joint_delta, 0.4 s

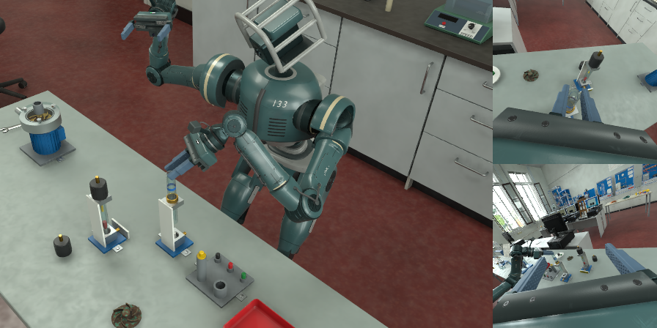R joints -12 69 97 129 -67 82 21, 252 -373 449, 92 37 -8, 36 -93 -11, 110. L joints 72 14 -40 105 -133 91 28, 539 -8 278, 65 -48 -59, -59 -81 1, 23. Torso joints 291. Base. Camera 1324 735 1151, -66 -43 -62, -58 82 5

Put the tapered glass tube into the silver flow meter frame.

R500499499501500499500500 L432524474534462455501491 B500500500
